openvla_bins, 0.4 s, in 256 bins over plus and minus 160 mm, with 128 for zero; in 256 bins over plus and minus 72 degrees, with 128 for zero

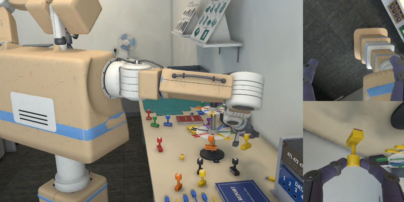R 390 141 1203, 45 41 79, -83 -15 55, 18, tips 0 -18 146, 0 17 146. L -378 -156 1293, 2 96 29, 86 13 -49, 126, tips 0 75 146, 0 -74 147. Base. Camera 635, -3 -96 -29

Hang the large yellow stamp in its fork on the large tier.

96 120 116 128 129 128 7 128 128 128 128 128 128 128 128 128 128 128 128 255 128 128 128 128 128 128 128 128 128
